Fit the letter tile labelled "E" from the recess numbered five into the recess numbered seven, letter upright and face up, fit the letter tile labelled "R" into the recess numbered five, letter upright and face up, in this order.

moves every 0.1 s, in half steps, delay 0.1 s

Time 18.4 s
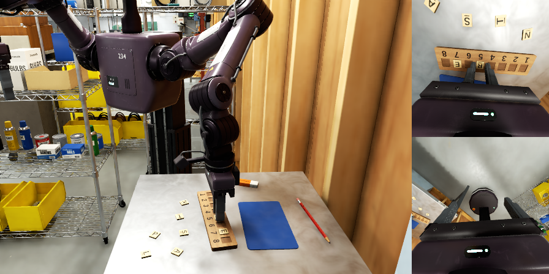C521 R365546438500600500418500557110e368481518 L505612403500600500483500599021e526499463

L493424519500500500540
L489412533499500498540
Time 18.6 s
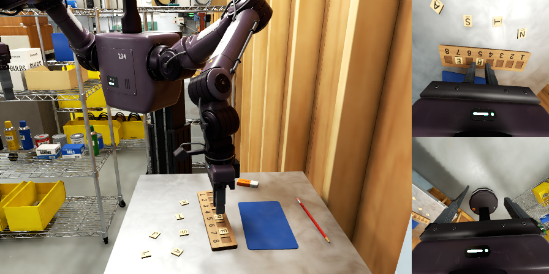C521 R365546438500600500418500557110e368481518 L504606404500600500483500599021e526496466

L487418541500500500540
L489436545500500500540
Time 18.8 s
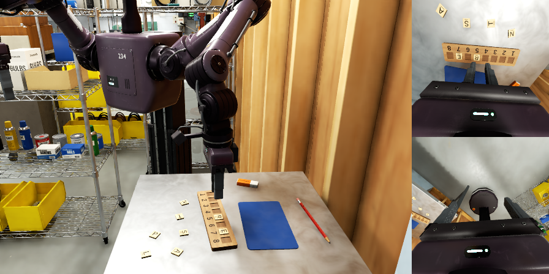C521 R365546438500600501418500557110e368481518 L503594408500600500483500599033e525489475

L491458538500500500540
L493476525
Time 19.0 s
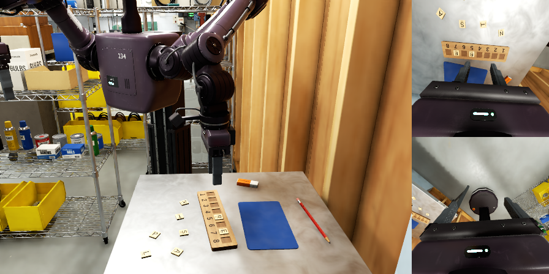C521 R365546439500600500418500557110e368481518 L502589412500600499483501599054e526487478

L494488516e507506504
Le511514497
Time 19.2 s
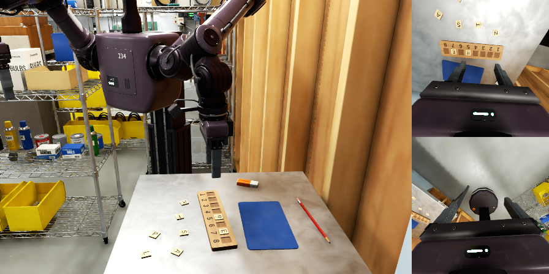C521 R365546439500600500418500557110e368481518 L501586414500600499483501599074e526486481

hold
L499498504
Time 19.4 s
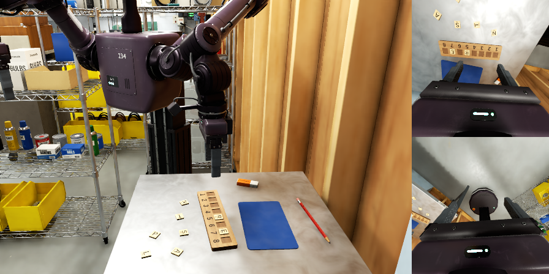C521 R365546438500600500418500557110e368481518 L501586415500600500483500599080e527488481

hold
hold
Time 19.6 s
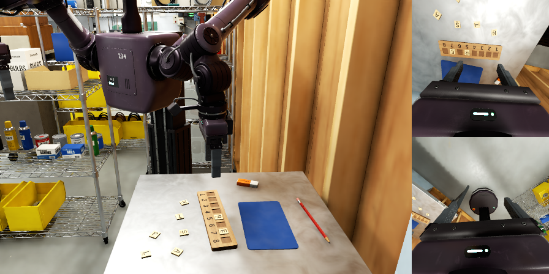C521 R365546438500600500418500557110e368481518 L501586415500600500483500599080e528488481

hold
hold
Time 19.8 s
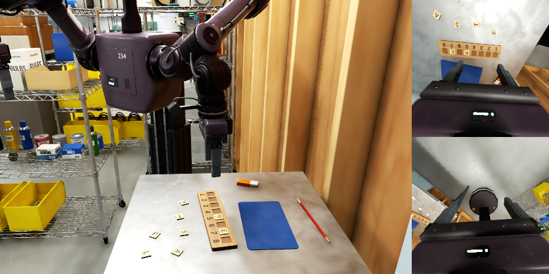C521 R365546438500600500418500557110e368481518 L501586415500600500483500599080e528488482

hold
hold
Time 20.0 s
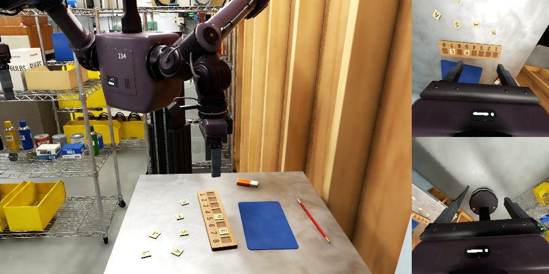C521 R365546438500600500418500557110e368481518 L501586415500600500483500599080e528488481

hold
hold
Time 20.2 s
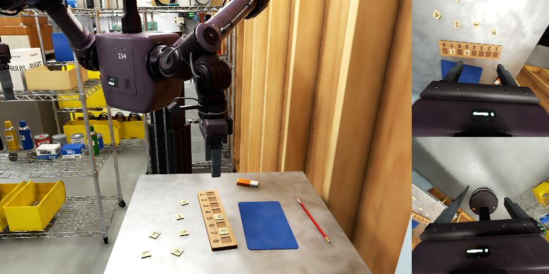C521 R365546438500600500418500557110e368481518 L501586415500600500483500599080e528488481

hold
hold
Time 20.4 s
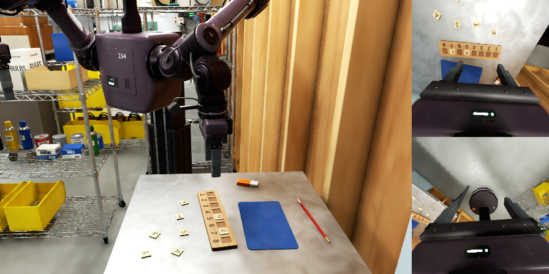C521 R365546438500600500418500557110e368481518 L501586415500600500483500599080e528488481

done
